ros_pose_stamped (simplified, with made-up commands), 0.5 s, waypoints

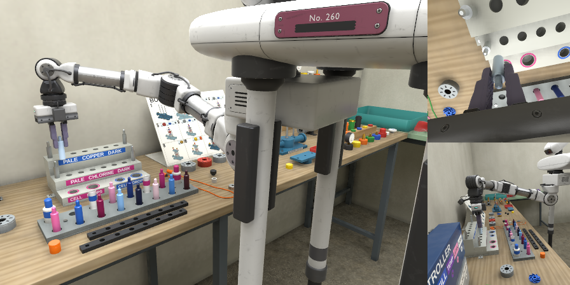R 793 241 1021, -1 0 -100, -12 -99 0, 17. Base. Camera -190 576 1292, 67 -69 -28, -72 -69 0
pose: {position: {x: 0.7926, y: 0.2414, z: 1.0213}, orientation: {x: -0.998, y: 0.061, z: 0.007, w: 0.002}}
gripper: {position: 0.0169}
base: {forward: 0.0000, left: 0.0000, turn_left: 0.000}

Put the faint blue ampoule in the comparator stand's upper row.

pose: {position: {x: 0.8695, y: 0.2189, z: 1.0283}, orientation: {x: -0.998, y: 0.055, z: 0.002, w: 0.001}}
gripper: {position: 0.0130}
base: {forward: -0.0006, left: 0.0003, turn_left: 0.000}
